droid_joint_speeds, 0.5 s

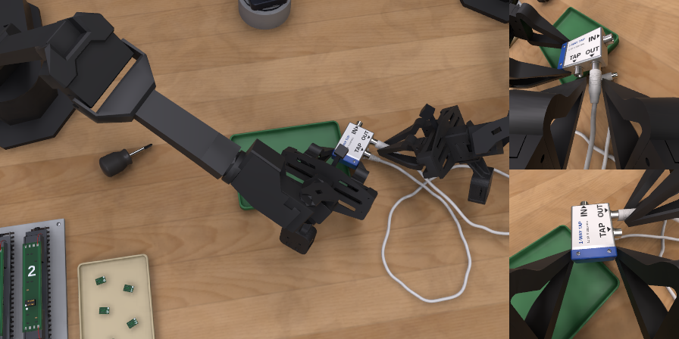R joints 43 48 61 51 74 73, 362 24 51, -47 59 -66, 74 67 7, 44. L joints 32 28 98 57 62 32, 365 97 58, -31 -68 -66, -60 68 -42, 18. Camera 647 -209 863, -36 11 -93, 28 96 0

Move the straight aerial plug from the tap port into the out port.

[0.00, 0.00, -0.01, 0.00, 0.01, 0.00, 0.40, -0.03, -0.04, 0.00, -0.04, 0.05, 0.02, 0.59]
